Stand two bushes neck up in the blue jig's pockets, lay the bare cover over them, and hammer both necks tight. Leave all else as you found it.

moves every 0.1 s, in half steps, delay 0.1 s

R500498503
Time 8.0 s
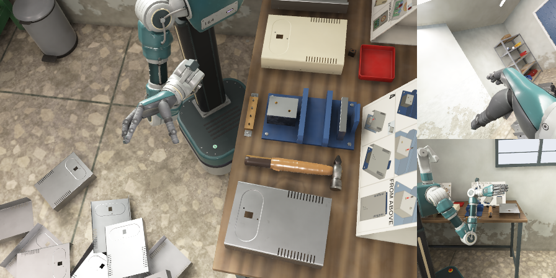C564 R434731363506509401410457490096t515488623i521606624m504606625r487607622l472604602e417811430

R500494503
R502484504e499486501
R502470504e496470504
R502456504e497458503
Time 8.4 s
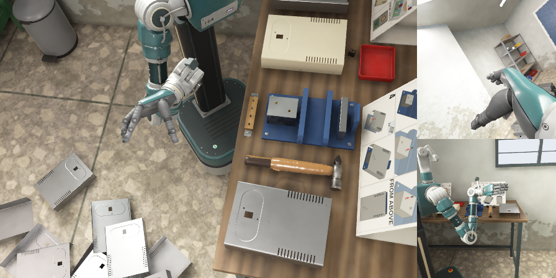C564 R434729363506510401410457490096t515488623i521606624m504606625r487607622l472604602e418810429

R502448504e501452493
R500446503e504452490
R501452501e501456496
R502458504e497460503
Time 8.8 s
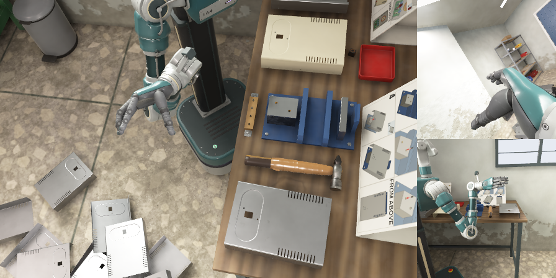C564 R434718363506510401410458490096t515488623i521606624m504606625r487607622l472604602e418800428

R502458504e497458503
R502454504e497458500
R500456503e497458500
R500460503e496460504
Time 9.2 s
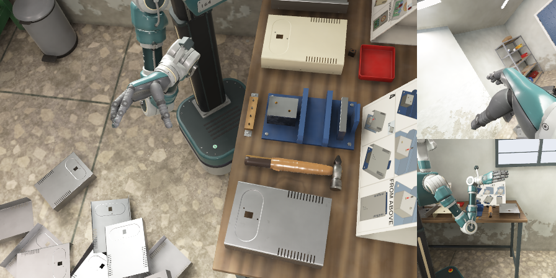C564 R434709363506510401410458490096t515488623i521606624m504606625r487607622l472604602e418790428

R502458504e496460504
R502462504e493460507
R502474504e491470513
R500488503
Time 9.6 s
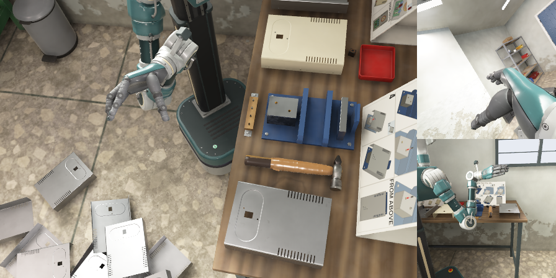C564 R434701363506510401410457490096t515488623i521606624m504606625r487607622l472604602e418781429

hold
hold
hold
hold
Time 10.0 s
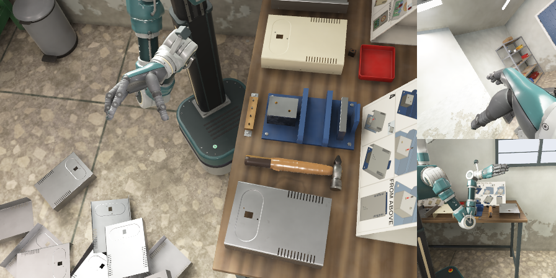C564 R434700363506510401410458490096t515488623i521606624m504606625r487607622l472604602e417780430

hold
R502498504 B499496506
B497490515
B495482527
B493475537
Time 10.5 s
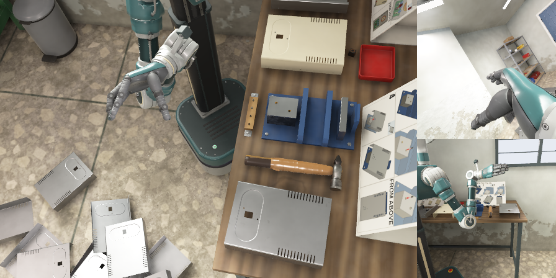C564 R436700362508510401410457489096t515488623i521606624m504606625r487607622l472604602e417780429

B491468547
B489463555
B489458563
B488454569
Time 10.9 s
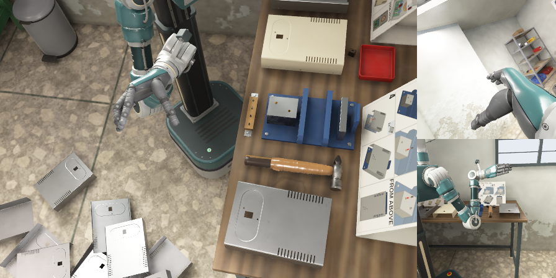C564 R441700357521510403413458477096t515488623i521606624m504606625r487607622l472604602e414780420

B488450574
B487448577
B487447579
B487447579
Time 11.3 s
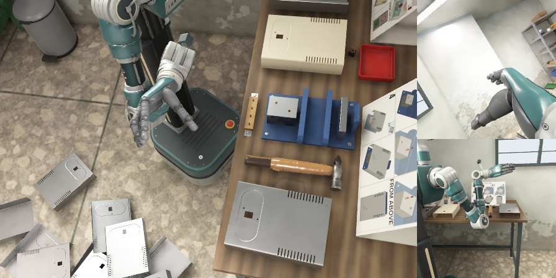C564 R453700350542510410420458458096t515488623i521606624m504606625r487607622l472604602e413780406

B488448578
B488450575
B488453570
B489457564
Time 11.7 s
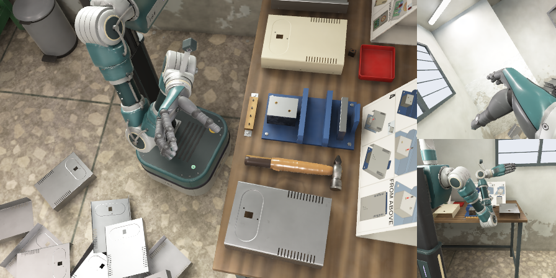C564 R467700346562510422432458441096t515488623i521606624m504606625r487607622l472604602e416780392

B490462557
B491468548
B493475539
B495482529
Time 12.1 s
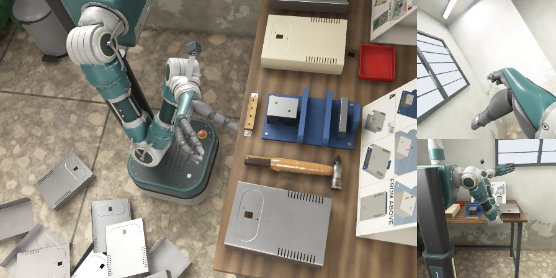C564 R478700345575510434443458430096t515488623i521606624m504606625r487607622l472604602e420780381

B497488518
hold
hold
hold
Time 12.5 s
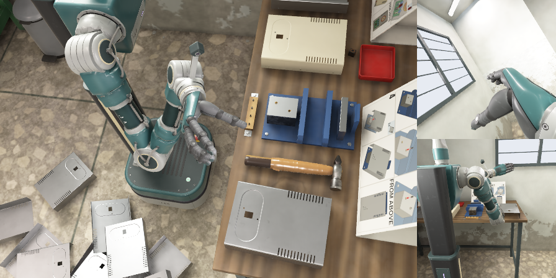C564 R482700346578510439448458426096t515488623i521606624m504606625r487607622l472604602e422780378

hold
hold
hold
hold
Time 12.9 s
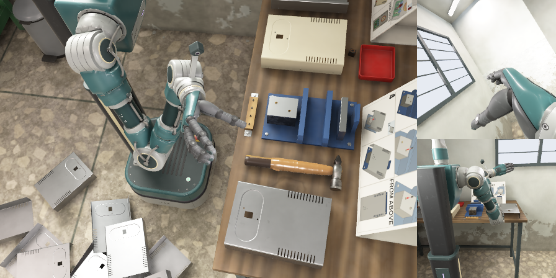C564 R482700346578510439447458426096t515488623i521606624m504606625r487607622l472604602e421780378

hold
hold
Ri499500500m500493500r500499500
Ri497500500m500467494r500480501l501492504
Ri495500500m501444473r501448487l503463506
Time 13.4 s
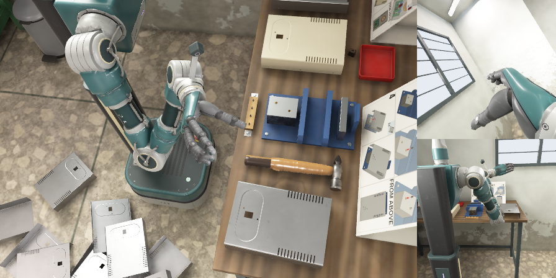C564 R482700346578510439447457426096t515488623i521606624m504602625r487606622l472604602e421780378

Ri495500500m502448456r502436457l507439486
Rm501470460r502456447l507444457
Rr502484459l505472452
Rm501498492r501498485l501496470
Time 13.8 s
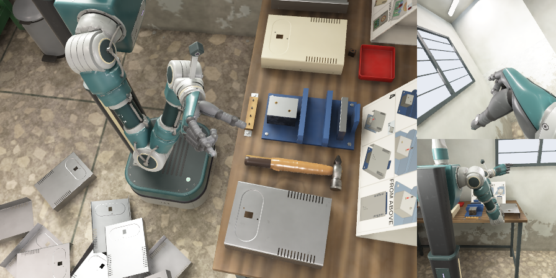C564 R482700346578510439447458426072t515488623i515605624m506544582r489540577l480539579e421780378

Rm501499494r500500498l500501493
Rr500500498l500500498
Rm500500497r500500498l500500498
Rl500500498
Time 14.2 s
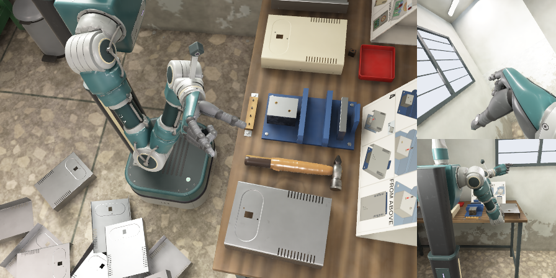C564 R482700346578510439447458426072t515488623i515605624m506543575r490540569l479539561e421780378

Rr500500498e501504511
Re509512535
Re514518556
Re517518564
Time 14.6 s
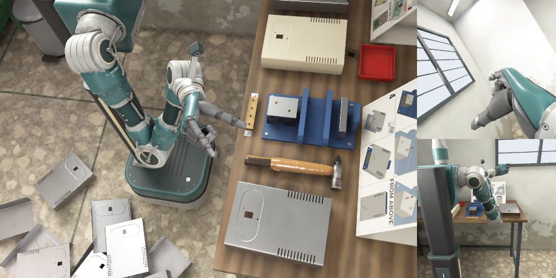C564 R482700346578510439448458426072t515488623i515605624m506543574r490540566l479539560e422781381

Re517514564
R502502504497500500500t500504501i500491502e507512549
R515508508492496500500t500509502i500485502e476508505
R532516515484490499500t500511501i500484497e447508469
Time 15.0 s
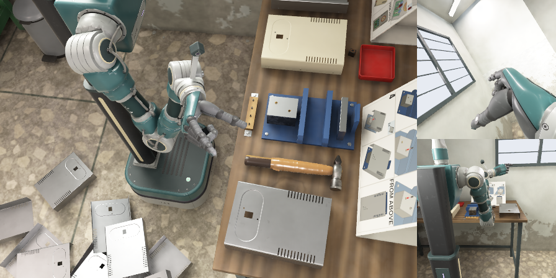C564 R483700346579509439448456427067t515490624i515601625m506543574r490540566l479539560e426784394

R549526523476484500500t500512500i500488493e433510464
R562534529472478501500t500510496i500490486
R561536534469476502500t500510491i501489486
R553536534470474503500t500513483i501490489
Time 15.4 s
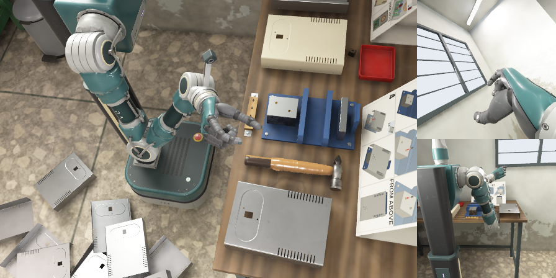C564 R495706351586500449458443430043t515505623i515582615m506543574r490540566l479539560e414786388

R548538533472472501500i501490495
R545538530473472503500t501511490i501491499
R543536530473472506500t501510496i501488500
R537534531475470507500t502510499i501493500
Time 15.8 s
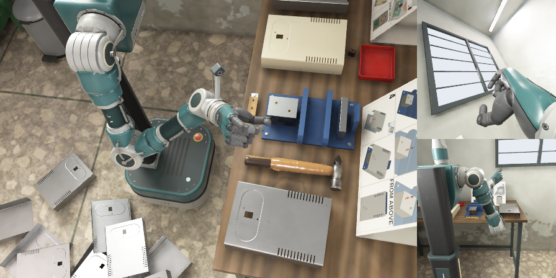C564 R506714358594492467472428436023t516518607i517569608m506543574r490540566l479539560e402785382

R535534529475470507500t501510500i501495500
R534534528476470508500i501497500
R531532525478470510500t500506500i500497500
R528530525478470512500t499498499i500496499
